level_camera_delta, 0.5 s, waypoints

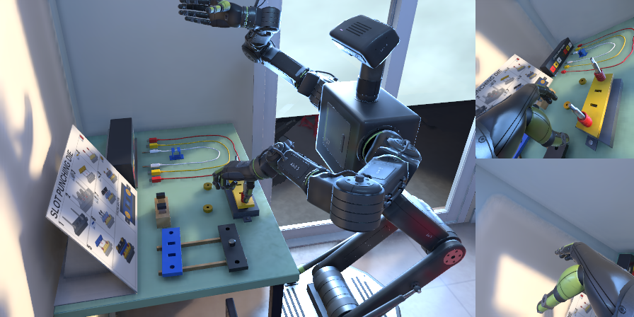R -115 251 1210, -72 -17 -67, -68 -2 73, 96, tips 15 -12 123, 21 106 124, 4 106 125, -13 107 122, -28 104 102. L -12 709 975, -21 97 13, 85 25 -46, 73, tips 15 -3 125, 24 -90 126, 6 -90 125, -10 -40 63, -22 -40 57. Camera 815, 0 52 85, 100 0 0

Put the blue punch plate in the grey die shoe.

R499500499 L360523374496436481502t501502500i500499500m500499500r500500502l501500503
